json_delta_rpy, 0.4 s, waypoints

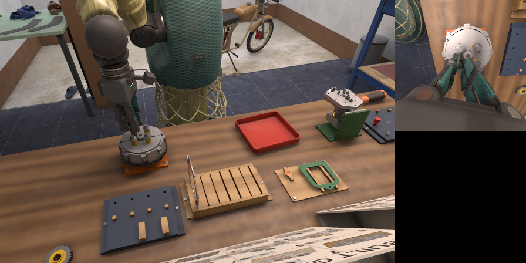R 706 -342 117, 0 1 -100, 92 -40 -1, 15. Base. Camera 1266 -307 529, -73 19 -65, 29 96 -4

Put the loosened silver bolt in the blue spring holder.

{"arm": {"position": {"x": 0.5, "y": 0.2, "z": -3.9}, "rotation": {"roll": -0.3, "pitch": 0.0, "yaw": -5.8}, "grip": 0.00}, "base": {"forward": 0.1, "left": 0.0, "turn_left": 0.0}}
